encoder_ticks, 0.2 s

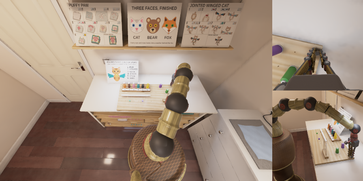R joints 56 57 19 47 0 56 -40, 473 -651 914, -1 1 -100, -27 -96 0, 15. Torso joints 328. Base. Camera 42 144 1813, 52 -30 -80, -50 -87 0
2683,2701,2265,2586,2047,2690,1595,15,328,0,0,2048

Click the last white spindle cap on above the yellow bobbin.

2674,2666,2270,2609,2047,2696,1609,0,328,0,0,2048
